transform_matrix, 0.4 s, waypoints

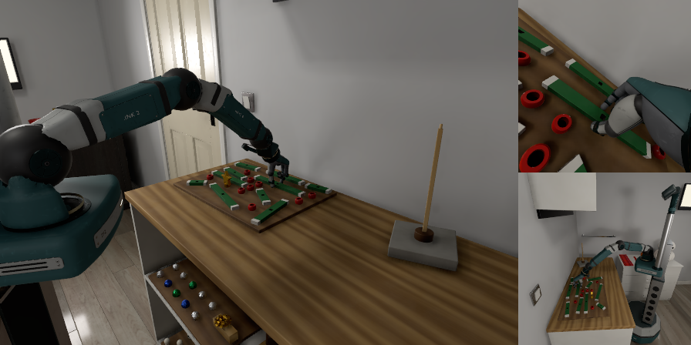R 594 535 848, -7 12 -99, 84 54 0, 17, tips 15 24 125, 15 70 126, 6 43 75. Base. Camera 364 -595 1322, 13 93 -35, 99 -16 -4
matrix: -0.538 0.840 -0.075 0.594 0.832 0.543 0.117 0.535 0.139 0.001 -0.990 0.848; gripper: 0.017; thumb: 0.015 0.024 0.125; index: 0.015 0.070 0.126; middle: 0.006 0.043 0.075
base: 0.000 0.000 0.000

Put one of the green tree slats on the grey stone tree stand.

matrix: -0.536 0.841 -0.071 0.594 0.833 0.540 0.117 0.535 0.136 0.004 -0.991 0.846; gripper: 0.000; thumb: 0.016 0.043 0.120; index: 0.017 0.052 0.121; middle: 0.006 0.043 0.072
